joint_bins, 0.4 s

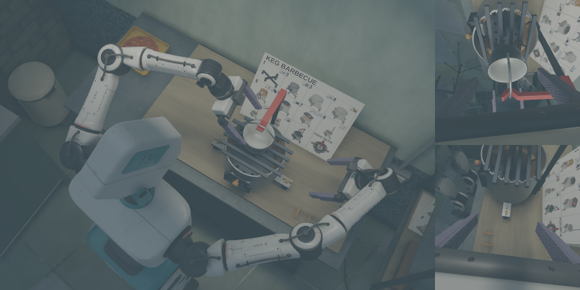R joints 109 44 -121 37 -34 102 -106, 543 -374 277, -9 57 -82, 99 15 0, 128. L joints 117 19 -91 85 118 -66 -6, 486 -84 398, 17 -54 -83, 96 28 1, 128. Torso joints 389. Base. Camera -79 -371 1683, 31 23 -92, 65 -76 3

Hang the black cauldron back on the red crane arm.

127 128 128 128 128 128 128 255 142 141 139 124 142 105 122 255 129 128 128 128
